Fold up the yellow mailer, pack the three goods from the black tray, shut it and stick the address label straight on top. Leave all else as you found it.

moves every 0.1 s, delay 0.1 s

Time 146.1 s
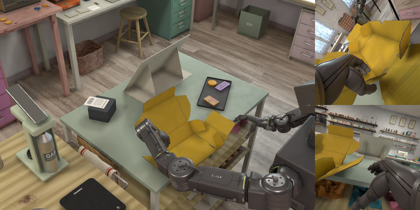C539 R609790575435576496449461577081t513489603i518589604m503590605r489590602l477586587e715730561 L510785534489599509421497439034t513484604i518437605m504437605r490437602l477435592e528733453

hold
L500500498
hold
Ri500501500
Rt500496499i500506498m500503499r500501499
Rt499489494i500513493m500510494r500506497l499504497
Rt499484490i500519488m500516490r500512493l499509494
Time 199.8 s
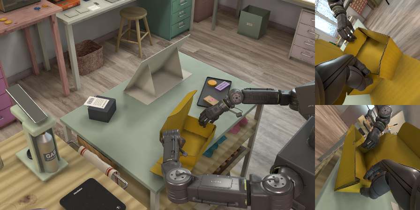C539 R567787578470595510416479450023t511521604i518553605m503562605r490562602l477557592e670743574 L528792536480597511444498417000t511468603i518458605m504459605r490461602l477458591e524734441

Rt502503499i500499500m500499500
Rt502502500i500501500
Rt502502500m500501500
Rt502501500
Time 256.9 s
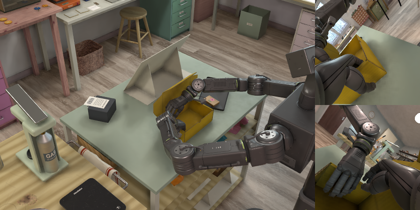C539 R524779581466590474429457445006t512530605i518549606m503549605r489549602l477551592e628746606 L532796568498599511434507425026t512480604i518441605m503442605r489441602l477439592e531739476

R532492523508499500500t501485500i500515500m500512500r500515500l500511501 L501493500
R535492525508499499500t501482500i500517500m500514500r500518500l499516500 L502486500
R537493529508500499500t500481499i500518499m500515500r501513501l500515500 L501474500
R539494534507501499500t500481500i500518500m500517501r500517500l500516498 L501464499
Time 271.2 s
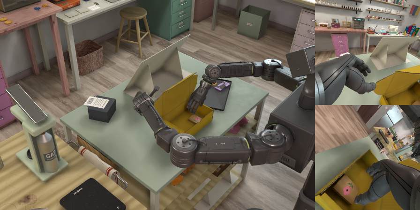C539 R556779601489599509440500420064t513501605i518577605m504578605r490578602l477579590e647734621 L496745572548571552574499432026t512480604i518441605m503442605r489441602l477439592e529719468

hold
hold
R506490502498509500500t500496500i500504500m500504501r500504500l500502499
R512481504497518499500t500493499i500506500m500507500r500508500l500505498
R517474509496527499500i500506500r500507500
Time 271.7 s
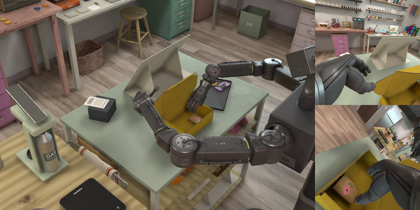C539 R557778601489599508438500421065t513500605i518578605m504578605r490578602l477580590e648733622 L496745572548571552574499432026t512480604i518441605m503442605r489441602l477439592e529719468

R520473513495532498500t500496500i500504500m500504500
R521476518495534498500
R521478523494535498500
R520482528495535499500
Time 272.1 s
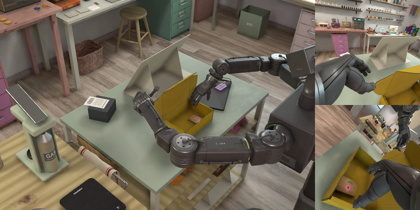C539 R562770604493600507417498444079t513494604i518585605m503585605r490585602l477584588e657728626 L496745572548571552574499432026t512480604i518441605m503442605r489441602l477439592e529719468

R520484532495535499500
R520488536496535498500
R520490540497535498500e524488504
R519494544497536498500
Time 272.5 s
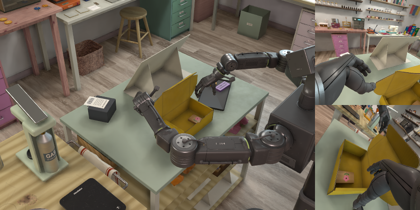C539 R568765613496600503402497478078t513494605i518585605m503585605r490585602l477584588e666724628 L496745572548571552574499432026t512480604i518441605m503442605r489441602l477439592e529719468

R518496547497536499500
R518499550498536499500
R517502552498535499500
R517505554499535499500
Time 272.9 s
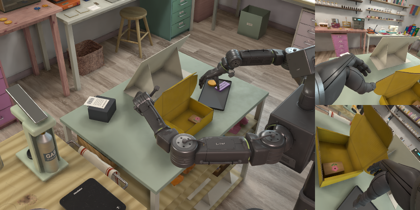C539 R574764627499600501401499517078t513494605i518585605m503585605r490585602l477584588e673722628 L496745572548571552574499432026t512480604i518441605m503442605r489441602l477439592e529719468

R516508555499536499500
R515510555499536499500
R514513555500536499500e493500500
R514515555500535499500 Le500497503
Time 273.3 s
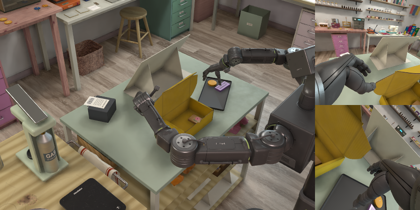C539 R579766644500600499415501552078t513494605i518585605m503585605r490585602l477584588e675722628 L496745572548571552574499432026t512480604i518441605m503442605r489441602l477439592e529719468

R513517554500535500500
R512518553501536500500
R511520551501536500500
R509522547501536501500
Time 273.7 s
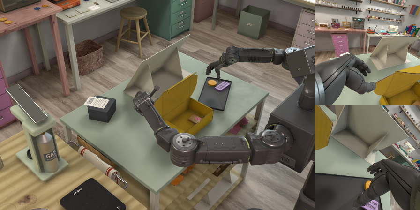C539 R583771661500600498440502580078t513494605i518585605m503585605r490585602l477584588e672722628 L496745572548571551574499432026t512480604i518441605m503442605r489441602l477439592e529719468

R508524543501535501500
R507525539501535502500
R507527534501535502500
R505528527501536503500
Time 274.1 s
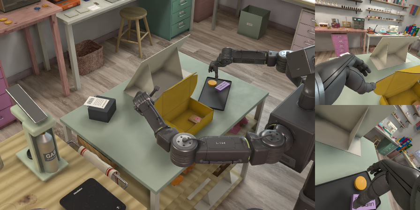C539 R586778676498600498475501597078t513494605i518585605m503585605r490585602l477584588e664726627 L496745572548571551574499432026t512480604i518441605m503442605r489441602l477439592e529718468

R504528521501535503500
R502525514501529503500
R502522508501522503500
R501515503501514502500
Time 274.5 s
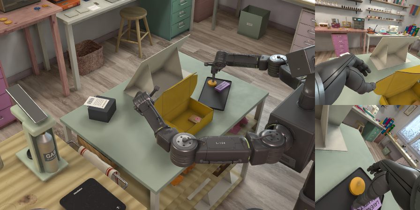C539 R587786684495600500512501599078t513494605i518585605m503585605r490585602l477584588e654731624 L496745572548571551574499432026t512480604i518441605m503442605r489441602l477439592e529718468

hold
hold
hold
hold
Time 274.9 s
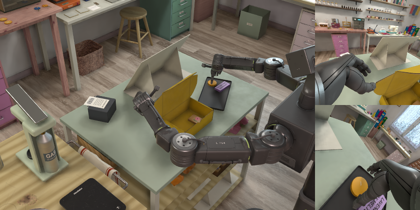C539 R587790685493600501523500597078t513494605i518585605m503585605r490585602l477584588e650733623 L496745572548571552574499432026t512480604i518441605m503442605r489441602l477439592e529718468

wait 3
R501498498
hold
hold
R501499499
hold
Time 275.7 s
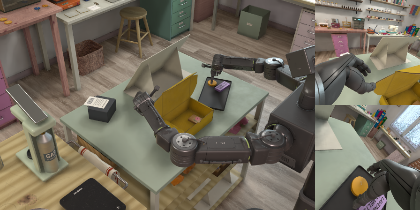C539 R587790685493600501524500597078t513494605i518585605m503585605r490585602l477584588e650733623 L496745572548571552574499432026t512480604i518441605m503442605r489441602l477439592e529719468

hold
R500507500
R500515500
R500521500
R501522500
R501517499
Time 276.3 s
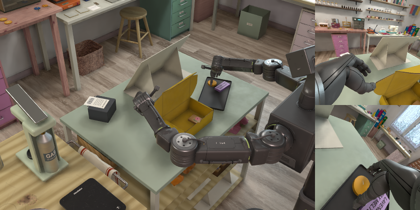C539 R587794685493600501524500597078t513494605i518585605m503585605r490585602l477584588e648735622 L496745572548571552574499432026t512480604i518441605m503442605r489441602l477439592e529718468

hold
hold
hold
hold
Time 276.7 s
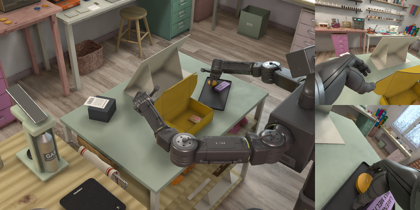C539 R587798685493600501524500597078t513494605i518585605m503585605r490585602l477584588e647737621 L496745572548571551574499432026t512480604i518441605m503442605r489441602l477439592e529718468

hold
Rt500504500i500495500m500495500r500495500l500497502
hold
Rt500504500i500496500r500495500l500496502
Rt500503500i500496500m500495500r500495500l500495502
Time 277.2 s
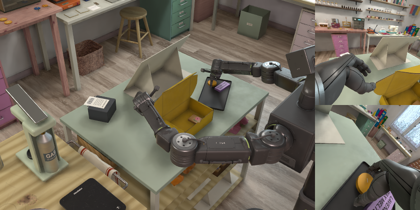C539 R587798685493600501524500597070t513498605i518580605m504581605r490581602l477580590e647737621 L496745572548571552574499432026t512480604i518441605m503442605r489441602l477439592e529718468

Rt500504500i500496500m500495500r500495500l500495502
Ri500496500m500495500r500495500
Rt500503500i500496500m500495500r500495500l500496501
Rt500503500i500496500m500495500r500495500l500495500
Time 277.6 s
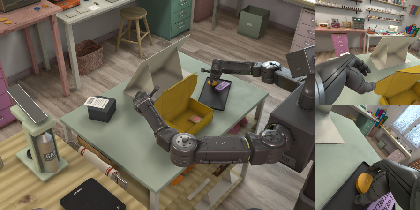C539 R587798685493600501524500597061t513502605i518576605m504575605r490575602l477575592e647737621 L496745572548571552574499432026t512480604i518441605m503442605r489441602l477439592e529718468

Rt500503500i500496500m500495500r500495500
Rt500503500i500496500m500495500r500495500l499496500
Rt500503500i500495500m500495500r500495500l499495500
Rt500503500m500495500r500495500l500495500
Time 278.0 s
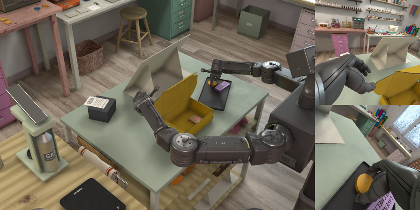C539 R587798685493600501524500597053t513505605i518571605m504570605r490569602l477570592e647737621 L496745572548571551574499432026t512480604i518441605m503442605r489441602l477439592e529719468

Rt500504500i500495500m500495500r500495500l500495500
Rt500499500i500495500m500500499r500495500l500495500
Ri500495500r500495500l500495500
Rt500503500i500499500m500498500r500497500l500499500
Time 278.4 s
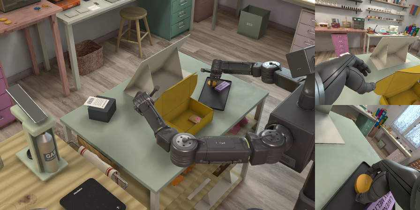C539 R587798685493600501524500597049t513504605i518566606m504567605r490563602l477563592e647737621 L496745572548571552574499432026t512480604i518441605m503442605r489441602l477439592e529718468

Rt500511500i500498500m500496500
Rt501518499i500495499m500495500
Ri500493499
Rt501516499i500491499m500494499r500499500l500499500
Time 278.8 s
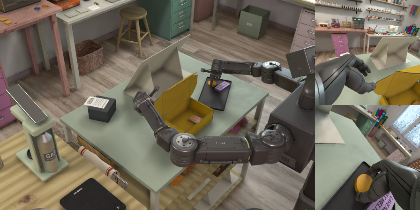C539 R587798685493600501524500597047t513507605i518566606m503567606r490561602l477563592e647737621 L496745572548571552574499432026t512480604i518441605m503442605r489441602l477439592e529718468

Rm500493499r500498500
hold
Rt500516498l500499500
hold
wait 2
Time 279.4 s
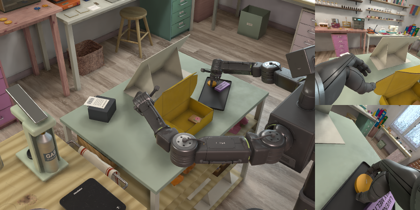C539 R587798685493600501524500597046t513507605i518566606m503566606r490560602l477561592e647737621 L496745572548571552574499432026t512480604i518441605m503442605r489441602l477439592e529719468

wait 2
R502497499
R502494499
R502486499
R501477499
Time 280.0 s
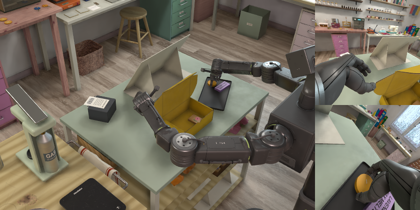C539 R587797685493600501524500597046t513507605i518566606m503566606r490560602l477561592e647737621 L496745572548571551574499432026t512480604i518441605m503442605r489441602l477439592e529719468

R501475499
hold
R501490499
hold
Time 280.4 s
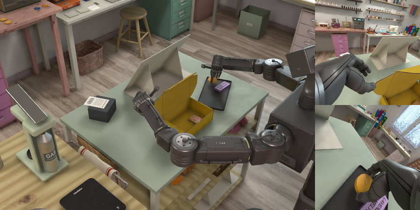C539 R587791685493600502524500597046t513507605i518566606m503566606r490560602l477561592e649734622 L496745572548571552574499432026t512480604i518441605m503442605r489441602l477439592e529718468

hold
hold
R503489494501493503500e519492507
R505479487501485506500
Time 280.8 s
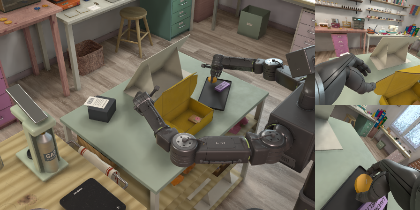C539 R587791685493600501523500597046t513507605i518566606m503566606r490560602l477561592e649733622 L496745572548571551574499432026t512480604i518441605m503442605r489441602l477439592e529719468

R505471477502478509500
R503467468502473511500
R498466457503471511500
R493466449503470510500
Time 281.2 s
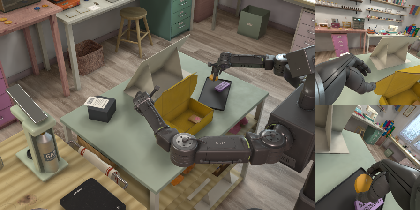C539 R587782679484599502501499600046t513507605i518566606m503566606r490560602l477561592e663730627 L496745572548571552574499432026t512480604i518441605m503442605r489441602l477439592e529718468

R487468442504471509500e533489504
R484469437504471507500
R480473434504473506500i499491498m501493498r500498499
R478476432504474505500
